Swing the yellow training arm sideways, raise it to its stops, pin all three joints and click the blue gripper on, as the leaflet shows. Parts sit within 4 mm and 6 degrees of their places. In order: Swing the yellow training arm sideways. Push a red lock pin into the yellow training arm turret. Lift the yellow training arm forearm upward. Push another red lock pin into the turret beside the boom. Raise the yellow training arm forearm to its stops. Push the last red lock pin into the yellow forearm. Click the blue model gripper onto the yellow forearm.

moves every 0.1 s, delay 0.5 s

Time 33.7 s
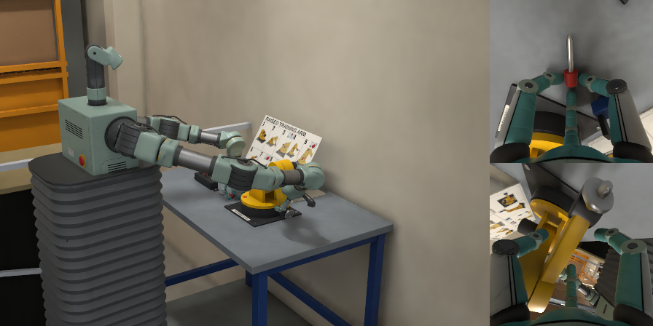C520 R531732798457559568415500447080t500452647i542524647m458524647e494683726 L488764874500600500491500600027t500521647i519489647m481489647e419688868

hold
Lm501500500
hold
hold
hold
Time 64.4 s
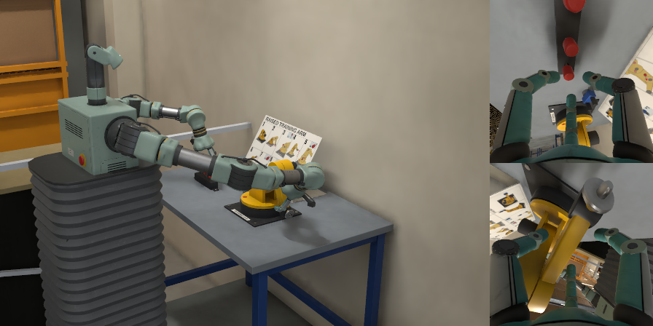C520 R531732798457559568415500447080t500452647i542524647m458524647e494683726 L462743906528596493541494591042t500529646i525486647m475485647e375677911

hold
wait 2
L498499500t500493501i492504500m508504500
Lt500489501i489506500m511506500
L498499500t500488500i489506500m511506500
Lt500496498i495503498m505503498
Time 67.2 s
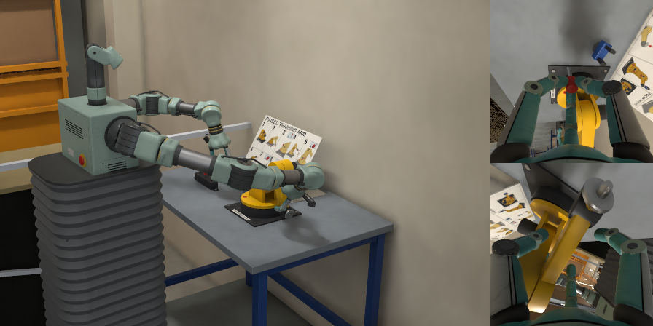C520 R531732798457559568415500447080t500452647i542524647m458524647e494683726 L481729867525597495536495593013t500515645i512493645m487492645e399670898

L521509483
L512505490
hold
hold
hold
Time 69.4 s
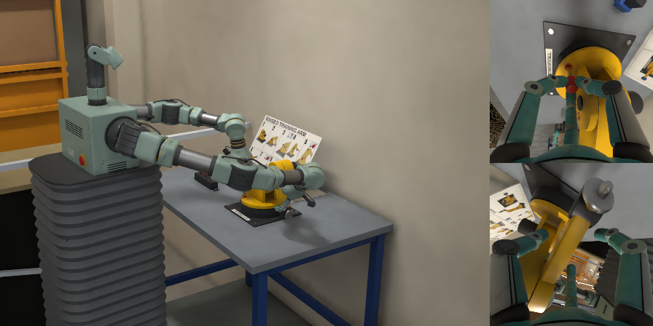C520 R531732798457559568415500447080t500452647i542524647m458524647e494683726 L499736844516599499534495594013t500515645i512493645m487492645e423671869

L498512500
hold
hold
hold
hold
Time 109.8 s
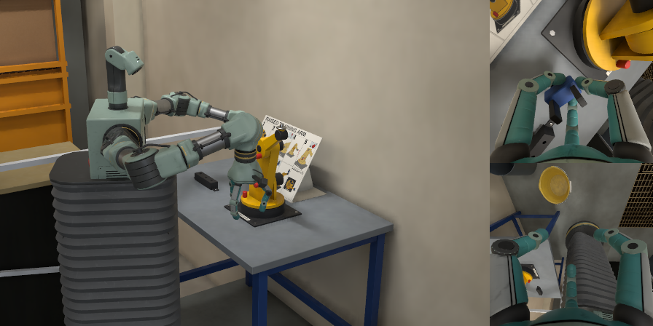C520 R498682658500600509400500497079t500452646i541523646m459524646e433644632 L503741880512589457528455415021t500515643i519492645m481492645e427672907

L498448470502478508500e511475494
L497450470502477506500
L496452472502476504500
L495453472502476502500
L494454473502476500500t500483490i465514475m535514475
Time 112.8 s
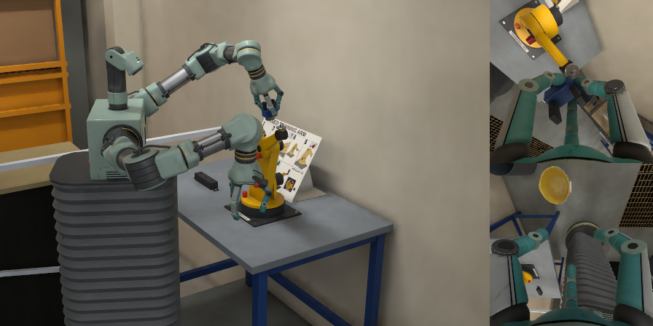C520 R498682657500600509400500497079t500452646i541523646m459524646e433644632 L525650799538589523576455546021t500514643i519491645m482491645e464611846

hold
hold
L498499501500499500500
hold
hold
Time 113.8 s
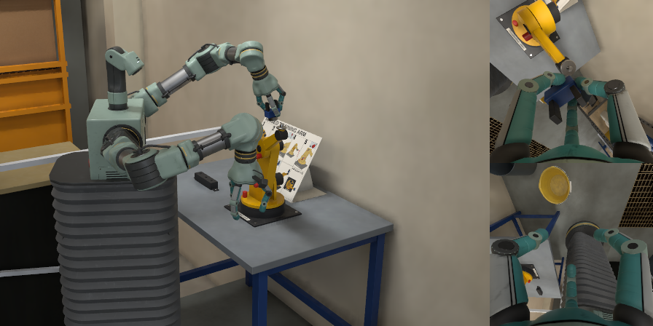C520 R498682657500600509400500497079t500452646i541523646m459524646e433644632 L526650798538589524576455547021t500514643i519491645m482491645e465611841

L519511517495500507500
L522513519495500508500
L519514516495500507500
L513514512496500505500
L506514506
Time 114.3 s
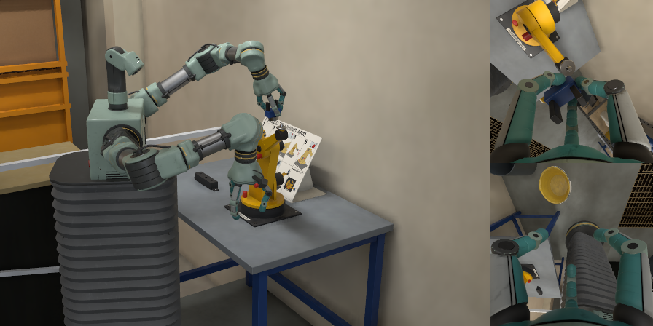C520 R498682657500600509400500497079t500452646i541523646m459524646e433644632 L527650798538590524576456548021t500515643i518491645m482491645e465611841

L501513503
L500511499501500501500
L501508497503500501500t500487493i463511474m537512473
L502508495504500502500
L503509494505500503500m536512474
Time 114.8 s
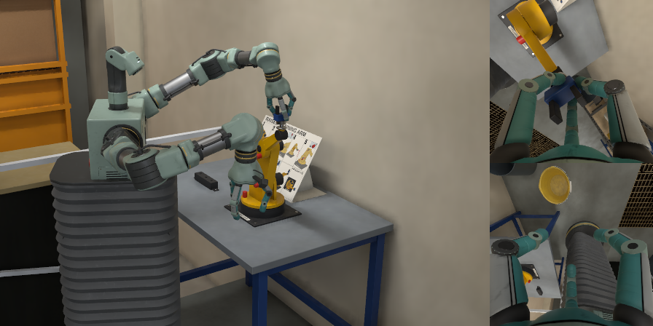C520 R498682657500600509400500497079t500452646i541523646m459524646e433644632 L535656804528594518580467550021t500515643i519491645m482491645e468617842

L503510493505500502500
L504510492506500501500
L504511491506500500500
L505512490506500500500
L505513491506500499500
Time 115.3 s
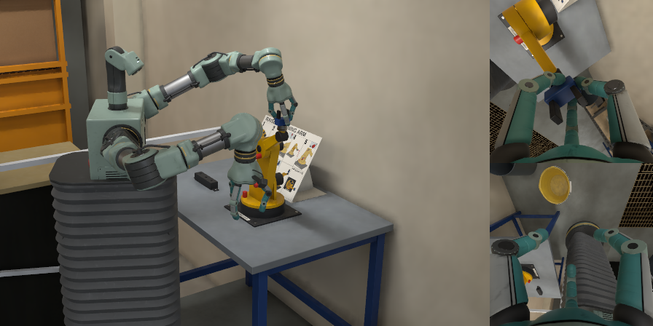C520 R498682657500600509400500497079t500452646i541523646m459524646e433644632 L536660803527594520580467549021t500515643i518491645m482491645e470619840

L503514494506500498500
L501513498505501497500
L500513500503501496500
L500513501502501497500i464509476m536510476
L500511501t500478487i469515479m532515478
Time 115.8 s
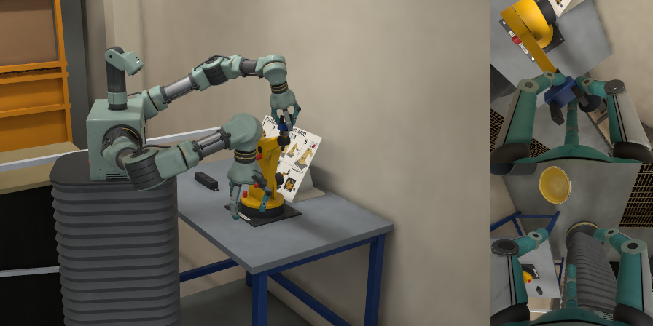C520 R498682657500600509400500497079t500452646i541523646m459524646e433644632 L539664799526593528581464546021t500515643i518492645m481491645e472620831

L501507502499500502500
L501503502498499505500
L501498503496499508500
L500494503496499508500
L498491506495499504500
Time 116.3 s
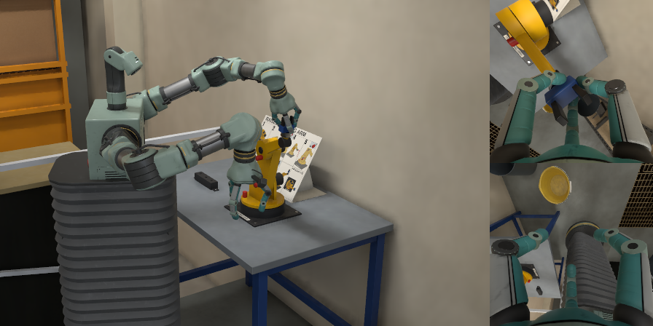C520 R497682657500600509400500497079t500452646i541523646m459524646e433644632 L539665798530590533579457544021t500517644i519494643m482493644e472621829

L495489508494499500500
L493487510494500497500t500480488i468516477m532516477
L493486511494500496500
L492486512495500496500
L492487513495499496500
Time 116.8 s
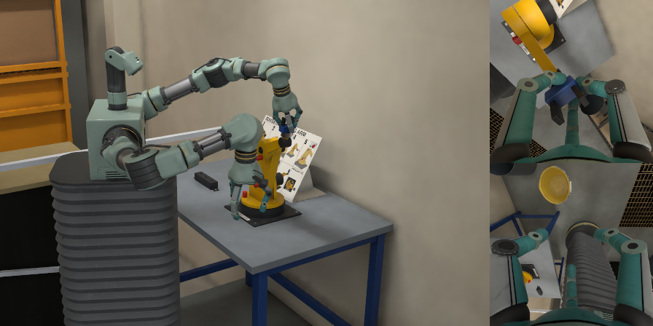C520 R498682657500600509400500497079t500452646i541523646m459524646e434644633 L539665798522593529582466546021t500515644i519493644m482493644e473621826

L491488514495500496500
L491488514496500497500
L492488510
L495491506499500499500
Lt500481489m533516476
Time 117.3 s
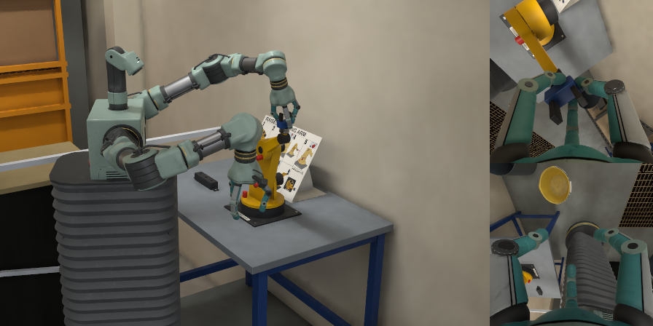C520 R498682657500600509400500497079t500452646i541523646m459524646e433644632 L538661801525594522581467549021t500515643i519493644m482493645e471619834

hold
hold
hold
L498497502t500490495i482509490m519509490
L499498501t500500499i499500500m501500500
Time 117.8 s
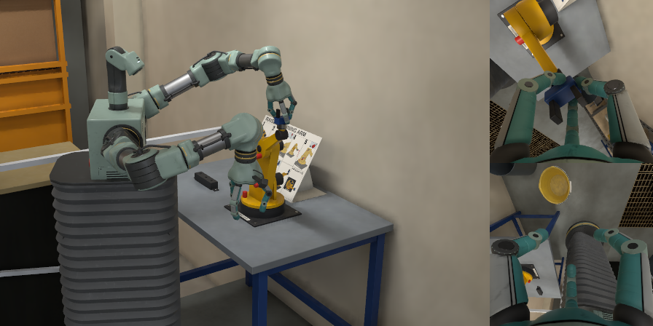C520 R498682657500600509400500497079t500452646i541523646m459524646e433644632 L536659805527595517580467551021t500515643i519492644m481492645e469618843

L499499501t500501500i501499500m499499500
Lt500503500i502499500m498499500
Lt500503500i502499499m498499499
L499499500t500511501i507496500m494496500
L498493500t500520502i514490501m485490500
L497487500t500521502i514489501m485489501
L495479500t500515501i510492501
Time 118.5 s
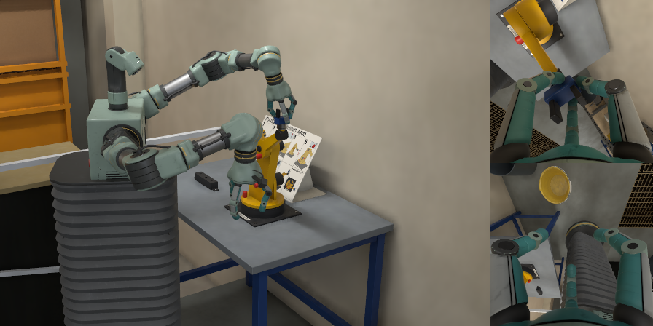C520 R498682657500600509400500497079t500452646i541523646m459524646e433644632 L536659805528594517579467551025t500516644i521491645m480491646e469619843

L494474499t500508501
L493466498i502498501
L492460497
L491457496i501499500
L490457496
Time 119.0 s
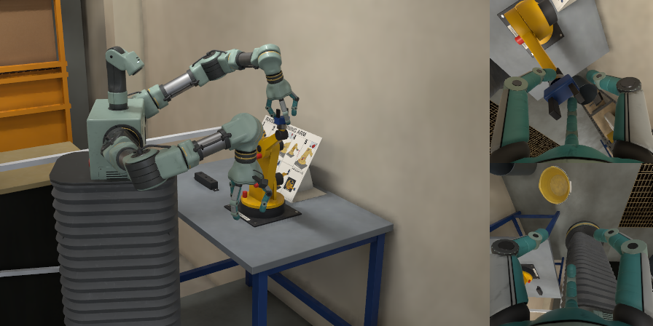C520 R498682657500600509400500497079t500452646i541523646m459524646e433644632 L536658804528594518579467551055t500535646i532483646m468483646e469618842

L491464497
L493473498
L495485500
hold
hold
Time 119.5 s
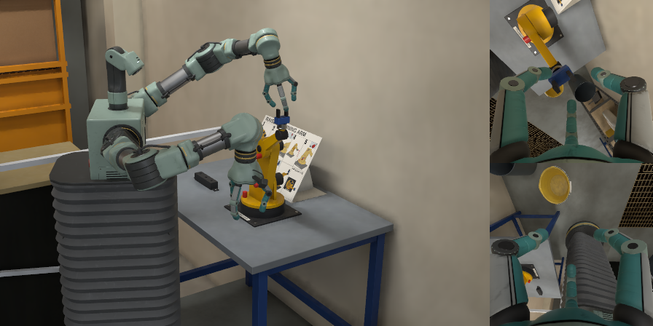C520 R498682657500600509400500497079t500452646i541523646m459524646e433644632 L534644803528594518579467551069t500543647i537479647m463479646e465610836

hold
hold
L498498501
hold
hold
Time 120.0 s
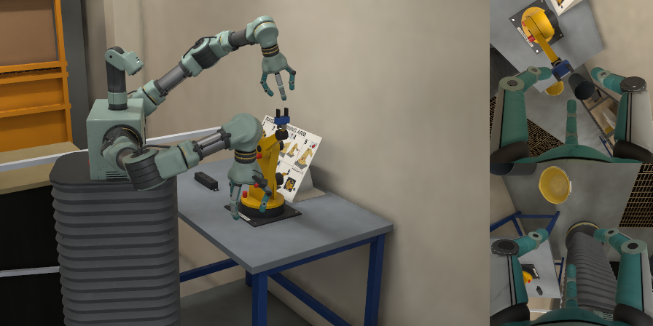C520 R498682657500600509400500497079t500452646i541523646m459524646e433644632 L531634802528594518580467551069t500543647i537479646m463479646e462604831

hold
hold
hold
L498500502
L497500502
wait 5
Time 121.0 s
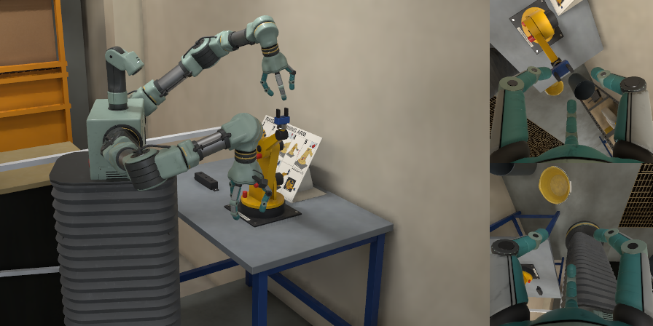C520 R498682657500600509400500497079t500452646i541523646m459524646e433644632 L531634802528594518579467551069t500543647i537479646m463479646e462604831

hold
hold
hold
hold
hold
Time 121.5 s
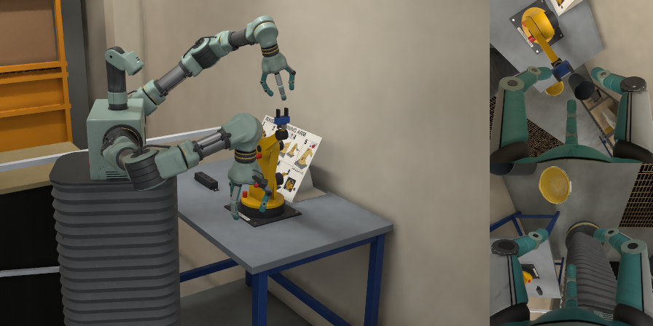C520 R498682657500600509400500497079t500452646i541523646m459524646e433644632 L531634802528594518579467551069t500543647i537479646m463479646e462604831

hold
hold
hold
hold
hold
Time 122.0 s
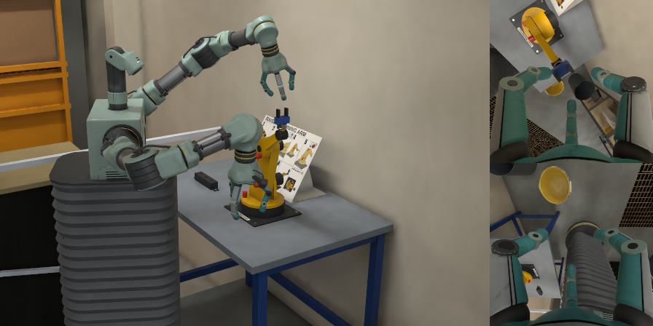C520 R498682657500600509400500497079t500452646i541523646m459524646e433644632 L531634802528594518579467551069t500543647i537479646m463479646e462604831

done
